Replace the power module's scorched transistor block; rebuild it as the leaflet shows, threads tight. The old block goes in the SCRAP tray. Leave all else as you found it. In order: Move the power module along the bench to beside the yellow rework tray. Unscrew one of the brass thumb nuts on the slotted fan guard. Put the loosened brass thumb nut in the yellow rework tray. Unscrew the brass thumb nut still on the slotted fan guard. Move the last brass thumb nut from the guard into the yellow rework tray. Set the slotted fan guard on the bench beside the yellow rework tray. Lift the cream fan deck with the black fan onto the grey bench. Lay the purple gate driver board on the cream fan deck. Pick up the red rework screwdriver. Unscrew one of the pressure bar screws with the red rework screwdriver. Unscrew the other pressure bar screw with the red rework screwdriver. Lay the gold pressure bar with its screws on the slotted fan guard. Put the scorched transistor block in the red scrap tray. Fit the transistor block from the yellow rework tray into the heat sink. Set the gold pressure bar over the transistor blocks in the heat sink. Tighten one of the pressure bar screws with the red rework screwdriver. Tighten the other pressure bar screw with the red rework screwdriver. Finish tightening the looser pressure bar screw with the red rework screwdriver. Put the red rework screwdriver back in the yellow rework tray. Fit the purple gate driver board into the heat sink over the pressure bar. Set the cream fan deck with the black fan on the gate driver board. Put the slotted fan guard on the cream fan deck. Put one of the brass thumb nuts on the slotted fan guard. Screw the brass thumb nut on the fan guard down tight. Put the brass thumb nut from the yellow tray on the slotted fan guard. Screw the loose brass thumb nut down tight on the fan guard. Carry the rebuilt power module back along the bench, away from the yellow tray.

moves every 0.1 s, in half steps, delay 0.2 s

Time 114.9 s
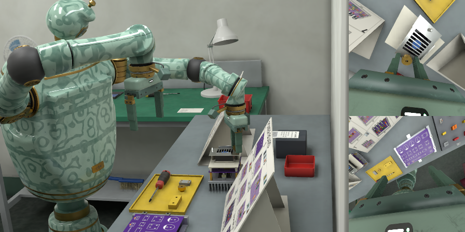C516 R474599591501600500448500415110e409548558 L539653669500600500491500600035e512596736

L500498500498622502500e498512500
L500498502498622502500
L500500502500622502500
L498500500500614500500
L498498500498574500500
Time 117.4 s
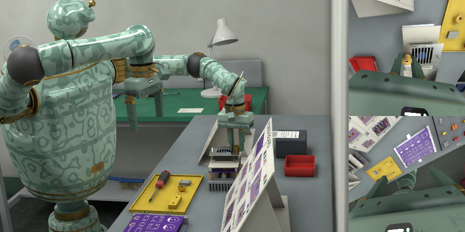C516 R474599591501600500448500415110e409548558 L539653669500600500406500535024e513592737

L500500502502378498500
L498500502502378498500
L498500500502378498500
L498500500502378498500
L498500500502376498500
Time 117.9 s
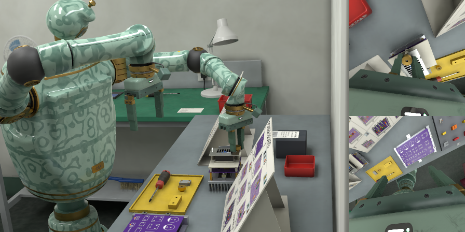C516 R474599591501600500448500415110e409548558 L539653669500600500427500432024e513587736

L498500500502378498500
L498498500502378498500
L498498500502378498500e500472494
L498500500500378500500
L498498500500378500500
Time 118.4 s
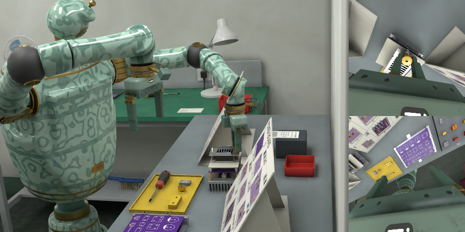C516 R474599591501600500448500415110e409548558 L539653669500600500529500404024e513582735

L498498500502386498500
L498498500502426498500
L498500500500470500500
hold
hold
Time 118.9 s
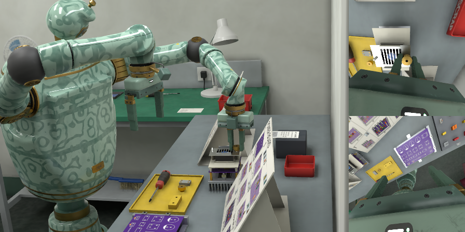C516 R474599591501600500448500415110e409548558 L539653669500600500592500461024e513577734

L498500500500502500511
hold
L500498500
hold
L500498500500526500500
L500500500500572500500
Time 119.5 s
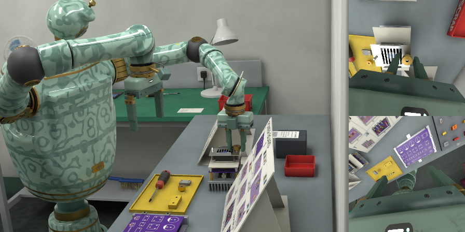C516 R474599591501600500448500415110e409548558 L539653669500600500592500461035e513577734

L498500500498606502500
L498500502498618502500
L500500502500620500500
L500498500500622500500
L500498500500620502500
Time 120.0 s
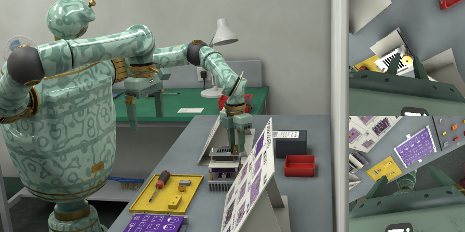C516 R474599591501600500448500415110e409548558 L539653669500600500550500413035e513581735

L500500500500620502500
L498500500500620502500e500514500
L498498500498620502500
L498498500498620502500
L500500502500620500500
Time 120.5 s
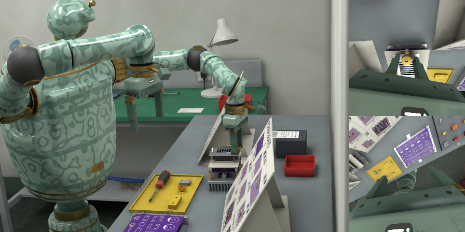C516 R474599591501600500448500415110e409548558 L539653669500600500446500416035e513586736

L500500500500622500500
L498500500500620502500
L498500500500620502500
L500500500498620500500
L500500500498620500500
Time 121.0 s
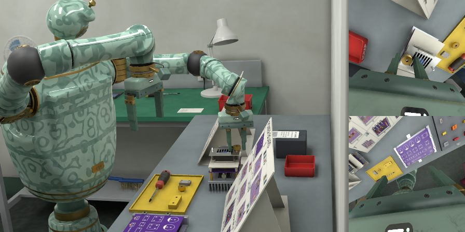C516 R474599591501600500448500415110e409548558 L539653669500600500400500509035e513591736

L498500500500620502500e498510502
L498498500500622502500
L500498500500620502500
L500500502498620500500
L498500502498620500500
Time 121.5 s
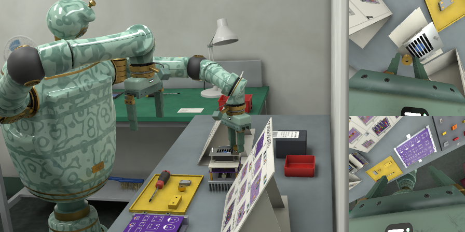C516 R474599591501600500448500415110e409548558 L539653669500600500462500593035e512595736

L498498500500620502500
L500498500500620502500
L500500500500596500500
L500500500498548500500
L498500500500512500465
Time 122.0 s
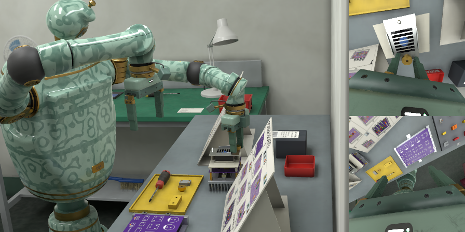C516 R474599591501600500448500415110e409548558 L539653669500600500565500576035e512600736

L498498500500500500500
hold
hold
L498498500500474500500
L498498500500428498500
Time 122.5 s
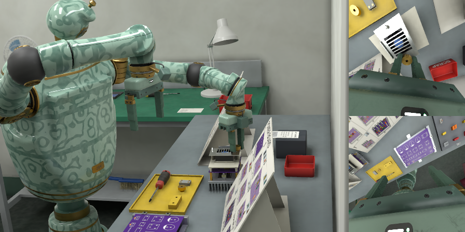C516 R474599591501600500448500415110e409548558 L539653669500600500579500561025e511601736

L498498500500394498500
L498498500502382498500
L498498500502380498500
L498498500502380498500
L498498500502380498500
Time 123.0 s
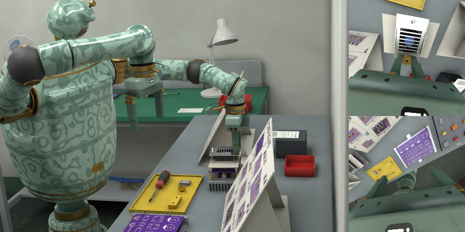C516 R474599591501600500448500415110e409548558 L539653669500600500515500599025e512598737

L498498500502380498500
L498498500502380500500e504476498
L498498500502382500500
L498498500502380500500
L498498500502380500500
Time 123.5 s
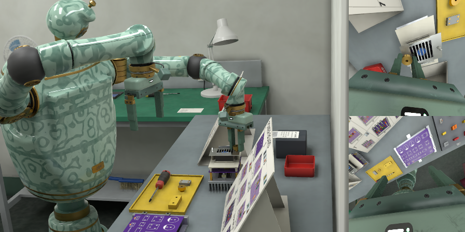C516 R474599591501600500448500415110e409548558 L539653669500600499420501560025e512593737

L498498500502380500500
L498498500502380500500
L500498500502382498500
L500498500502382498500
L500498500502380498500
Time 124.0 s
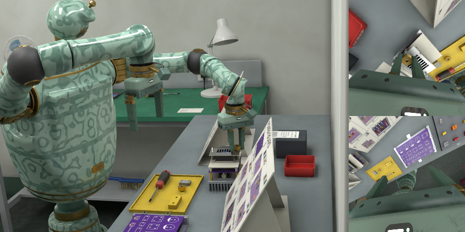C516 R474599591501600500448500415110e409549558 L539653669500600500410500457025e513589736

L500498500502380498500
L500498500502380498500e500474496
L500498500502380498500
L500498500502380498500
L498498500502380498500
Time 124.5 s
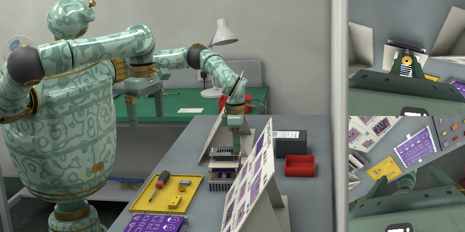C516 R474599591501600500448500415110e409548558 L539653669499600499496499400025e513584736

L498498500502382498500
L498498500500380498500
L500494500500406498500
L500486500500452500500
L500482502
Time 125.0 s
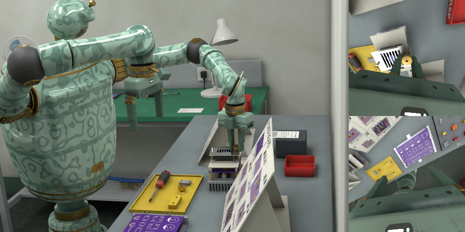C516 R474599591501600500448500415110e409548558 L539652669500600500586500448025e513578734

L498482502
L498484500
hold
hold
hold
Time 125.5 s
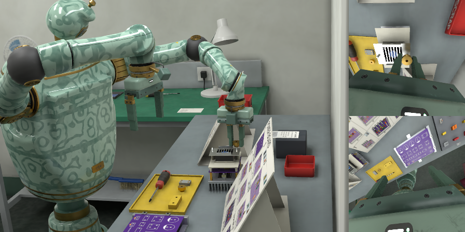C516 R474599591501600500448500415110e409548558 L539649669500600500591500459025e513576734

L496476500500502500500
L486456497500508500500
L451462485500528500500
L413482475500546500500
L392494468500556500500
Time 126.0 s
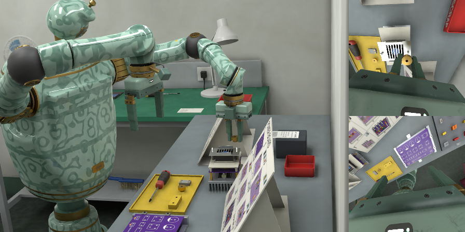C516 R474599591501600500448500415110e409548558 L537643668500600500589500455025e512573735

L388498468500560502500
L388500468500562502500
L388500468500562502500
L386500466500562502500
L386504466500560502500
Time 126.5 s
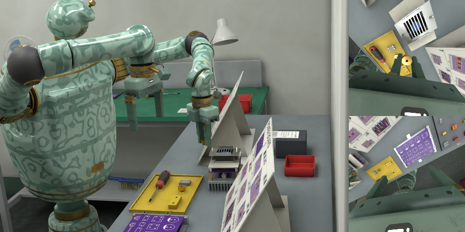C516 R474599591500600500448500415110e409548558 L510642660501600500555500416025e513571732

L392524470500556502500
L404548473500552502500
L431576480498538502500
L457598488498522502500
L480610497498510500500
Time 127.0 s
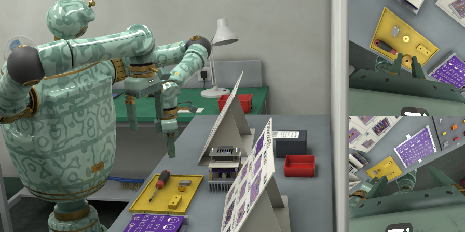C516 R474599591501600500448500415110e409548558 L483649653500600501507501400025e514574717

L492610500
L498592502
L500568502
L502546502
L500528502500500500500
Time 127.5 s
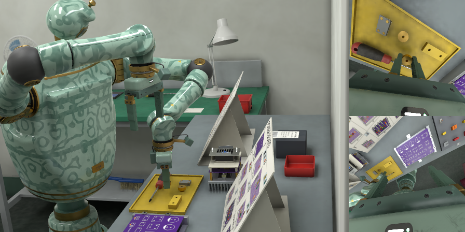C516 R474599591501600500448500415110e409548558 L479675652500600500500500400025e513592710

L500514500
L500504500500500500515
hold
hold
hold
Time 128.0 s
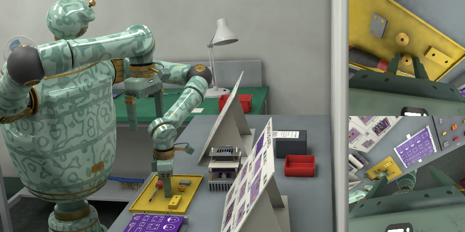C516 R474599591501600500448500415110e409548558 L479680652500600500500500400040e513597709

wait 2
L500472500
L500444500
L500422500
L500414500
L504408502
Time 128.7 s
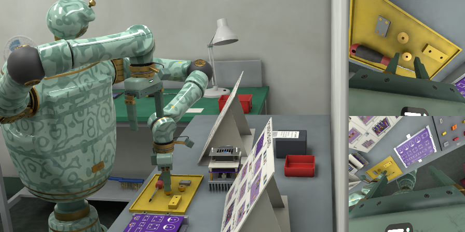C516 R474599591501600500448500415110e409548558 L479673652500600500500500400040e513593710

L510410503
L531416512500504500500
L551426519500506500500
L580450532502508502500
L600472541502510502500
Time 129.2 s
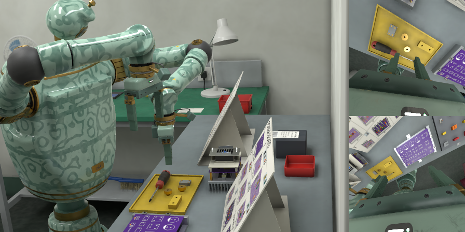C516 R474599591501600500448500415110e409548558 L484650653501600499499499400040e514577715

L612488544502512500500
L615496546500512500500
L617500546500512500500
L613502546500512500540
L594510539502510498500
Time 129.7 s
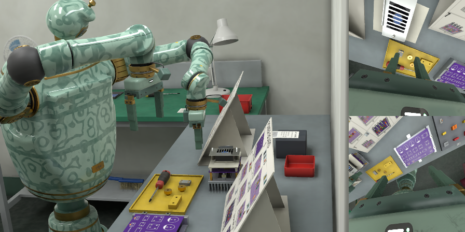C516 R474599591501600500448500415110e409548558 L511645664499600499489499401040e513576734

L568520528502508498500
L535526514
L512526505
L502516500
hold
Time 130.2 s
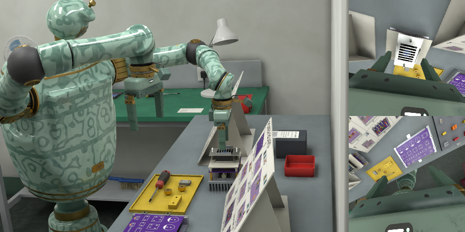C516 R474599591501600500448500415110e409548558 L529649671500600500482500402080e512580740

hold
L498500500
hold
L498508500
L498516500
L498520500
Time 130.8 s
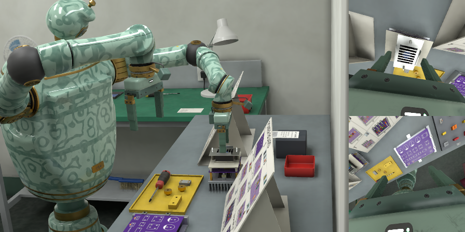C516 R474599591501600500448500415110e409548558 L529650671500600500482500402080e512581740

L498518500
L498510500
hold
hold
L500498500500500500460
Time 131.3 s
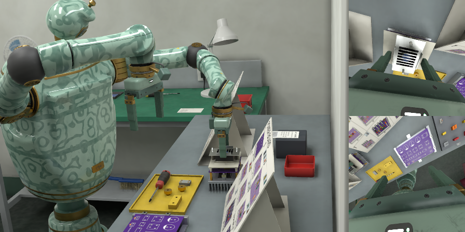C516 R474599591501600500448500415110e409548558 L529655671500600500482500402080e512583739

L500500500500500500460
L498500500500500500460
L498498500500500500490
L498496500500500500490
L500478500500500500490
L500458498
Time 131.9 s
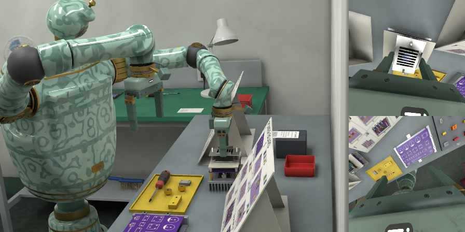C516 R474599591501600500448500415110e409548558 L529655671500600500482500402066e512583739

L496448492
L491450478
L479466449500502500500
L468484418
L458494396
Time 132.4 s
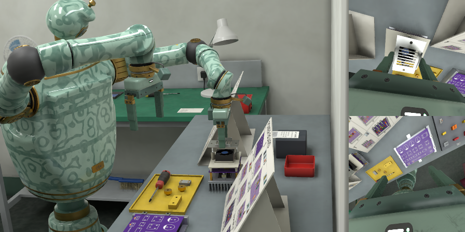C516 R474599591501600500448500415110e409548558 L528645669500600500482500402066e512579739

L454496386498502500500
L452498382
L452502384
L454514386498502498500
L456532392
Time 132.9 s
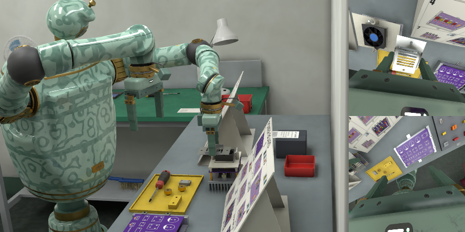C516 R474599591501600500448500415110e409548558 L518643643500600501481500402066e514576714

L463564416
L475596443
L489616473498502500500
L496620492
L500604502
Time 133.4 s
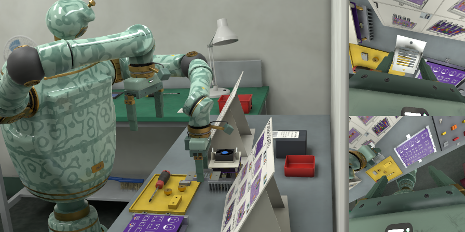C516 R474599591501600500448500415110e409548558 L508656619500600501480500402066e508585689

L500582504500500498500
L500556504
L500536504
L500516502
L500504502498500500514
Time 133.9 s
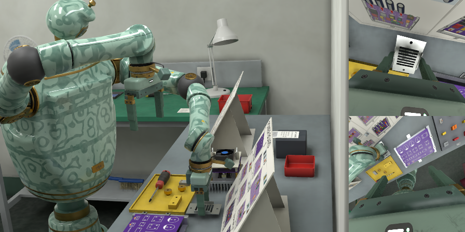C516 R474599591501600500448500415110e409548558 L507680617500600501479500402066e504600685

L500502502500500500500
hold
hold
hold
hold
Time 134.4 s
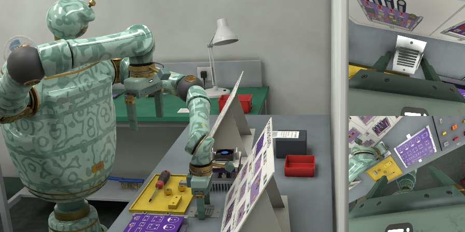C516 R474599591501600500448500415110e409548558 L507682618500600500479500402079e504602686

L500476500
L500448500
L500422500
L498414500
L500408504500502500500
L505410510500508500500
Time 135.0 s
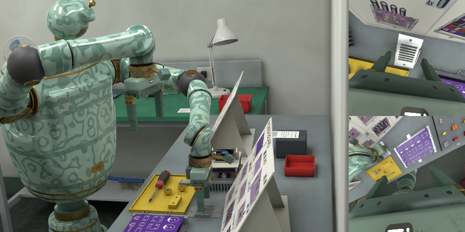C516 R474599591501600500448500415110e409548558 L507673617500600500479500402080e506596687

L511416525500522502500
L519426547502538502500
L530446575502562502500
L539464598500580502500
L544484612500590502500
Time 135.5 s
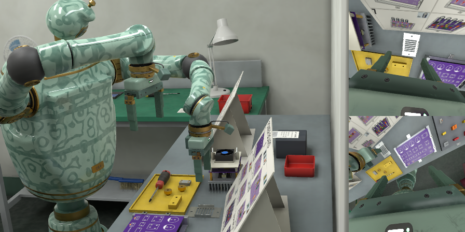C516 R474599591501600500448500415110e409548558 L509651623500600500465500406080e510584695

L544494616502594502500
L544500616502596500500
L546502616502594500530
L546508614502592502500
L542516606502586502500
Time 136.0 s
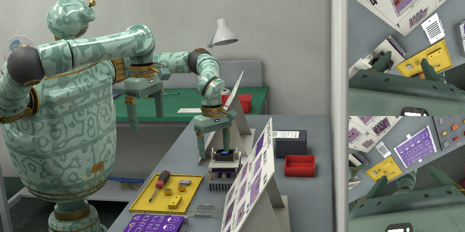C516 R474599591501600500448500415110e409548558 L520646650500600499409500459080e515586723

L526540571500558502500
L510558532500526500500
L502554508
L500536502
L498518500
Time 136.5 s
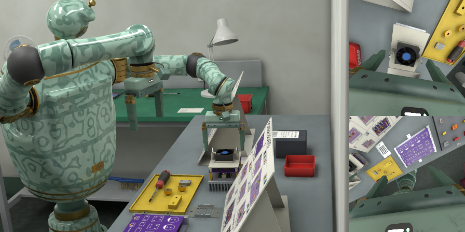C516 R474599592501600500448500415110e409548558 L529654671500600499402500518110e511594741

L498506500
hold
hold
hold
L500508502
L500518500
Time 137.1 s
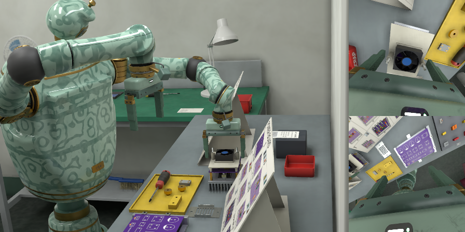C516 R474599591501600500448500415110e409548558 L529659671500600500402500518110e511596741

L498522500
L498518500
L500510500
hold
hold
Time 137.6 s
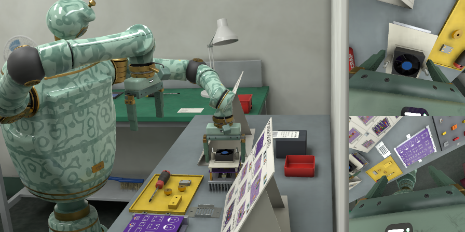C516 R474599591501600500448500415110e409548558 L529663671500600500402500518110e511598741

hold
L498498502500502500460
L498498502500500500460
L498500500500500500460
L500500500500500500490
L500488500500500500490
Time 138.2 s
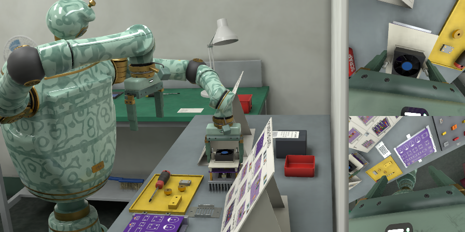C516 R474599591501600500448500415110e409548558 L529664671500600500402500518097e511598741

L500468500500500500490
L500450500
L500442500
L498442500
L498444500
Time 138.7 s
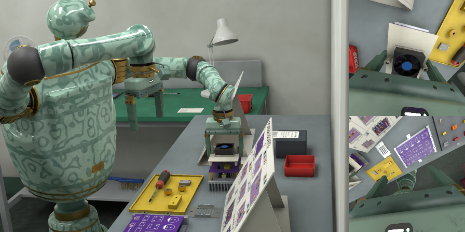C516 R474599591501600500448500415110e409548558 L529657671500600500402500518097e511596741

L494446504
L485450511
L462464530
L435482554
L412496571
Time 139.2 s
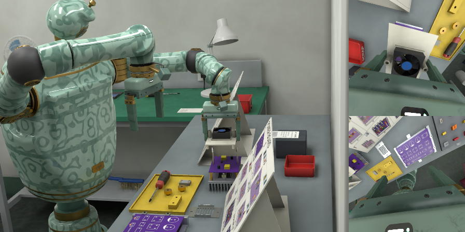C516 R474599591501600500448500415110e409548558 L527643672501600500402501518097e511589743

L404502577
L410502583
L423502590
L453500599
L490500607
